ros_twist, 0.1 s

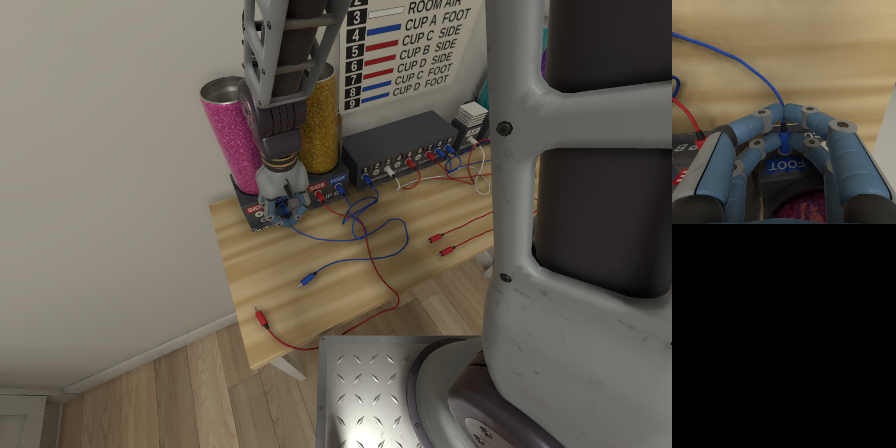R 643 300 47, -2 8 -100, -41 91 8, 0, tips 19 -6 145, 18 6 143, -18 11 145, -18 -11 146. Base. Head 0 55. Camera 303 190 494, 58 0 -82, 0 -100 0

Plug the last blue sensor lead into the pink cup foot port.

twist: {linear: {x: -0.017, y: -0.010, z: -0.001}, angular: {x: 0.00, y: 0.00, z: 0.00}}
gripper: {position: 0.000}
thumb: {thumb_x: 0.000, thumb_y: 0.000, thumb_z: 0.000}
index: {index_x: 0.000, index_y: 0.000, index_z: 0.000}
middle: {middle_x: 0.000, middle_y: 0.000, middle_z: 0.000}
ring: {ring_x: 0.000, ring_y: 0.000, ring_z: 0.000}
cmd_vel: {linear: {x: 0.000, y: 0.000}, angular: {z: 0.00}}
head: {pan: 0.00, tilt: 0.00}
